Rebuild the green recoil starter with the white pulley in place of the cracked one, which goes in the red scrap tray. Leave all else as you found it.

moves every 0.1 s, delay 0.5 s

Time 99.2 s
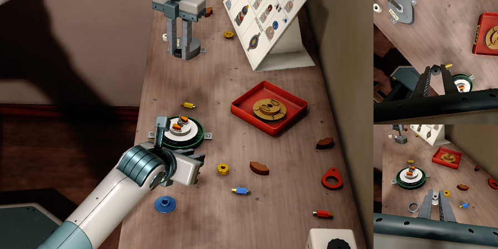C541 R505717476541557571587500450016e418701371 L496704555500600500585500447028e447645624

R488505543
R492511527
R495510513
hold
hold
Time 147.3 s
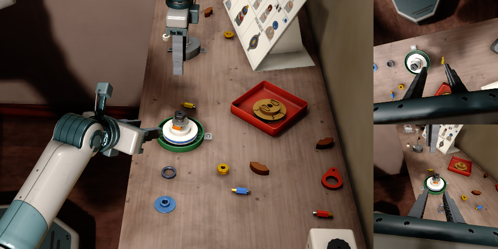C541 R478702480541557571587500451040e408690364 L496698533500600500512500599050e455648605

done
